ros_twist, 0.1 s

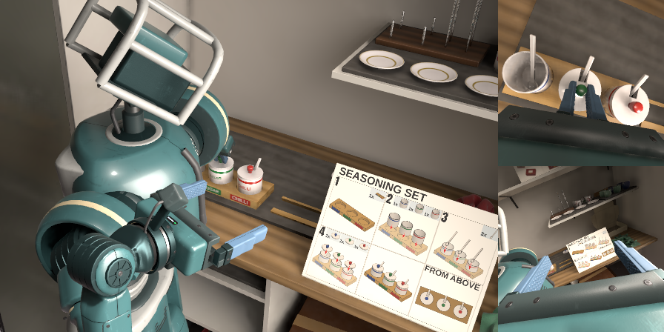R 278 -225 569, 45 88 -15, 88 -47 -11, 110. L 5 591 109, 7 52 -85, 99 -13 0, 18. Base. Camera 476 -875 1089, -21 81 -55, 96 28 4

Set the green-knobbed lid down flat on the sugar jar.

right_twist: {linear: {x: 0.000, y: 0.000, z: 0.000}, angular: {x: 0.00, y: 0.00, z: 0.00}}
right_gripper: {position: 0.110}
left_twist: {linear: {x: 0.000, y: 0.000, z: 0.000}, angular: {x: 0.00, y: 0.00, z: 0.00}}
left_gripper: {position: 0.012}
cmd_vel: {linear: {x: 0.000, y: 0.000}, angular: {z: 0.00}}
